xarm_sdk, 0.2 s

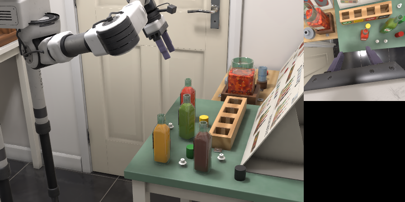R 613 197 226, 43 0 -90, -2 -100 -1, 68. Base. Camera 892 -1272 712, -21 89 -41, 98 22 -3
arm.set_servo_cartesian([612.7, 197.3, 226.2, -179.4, -25.5, -1.6])
arm.set_gripper_position(525)
base.move(0.0, 0.0, 0.0)

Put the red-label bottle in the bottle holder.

arm.set_servo_cartesian([660.4, 164.3, 219.8, -179.6, -29.5, -8.4])
